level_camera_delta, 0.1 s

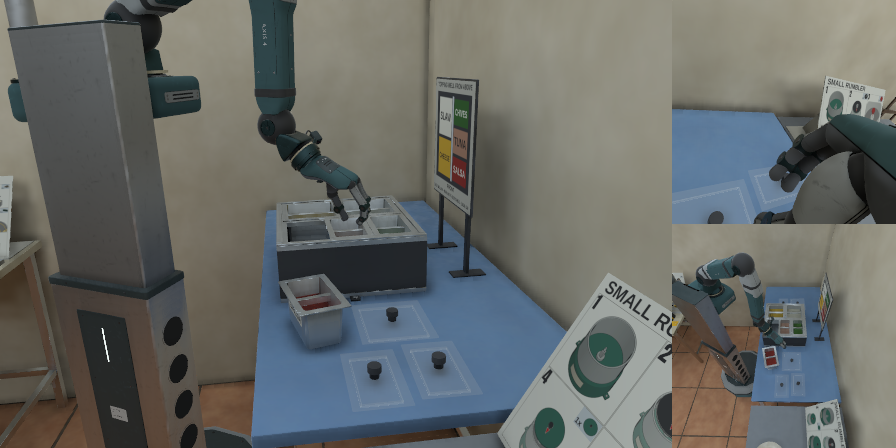R 23 297 996, 25 95 16, 74 -9 -66, 30, tips 15 25 124, 24 69 125, 6 70 126. Base. Camera 1326, -1 30 95, 100 4 0

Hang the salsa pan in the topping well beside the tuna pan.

R474501491509515497499t500500500i500500500m500500500
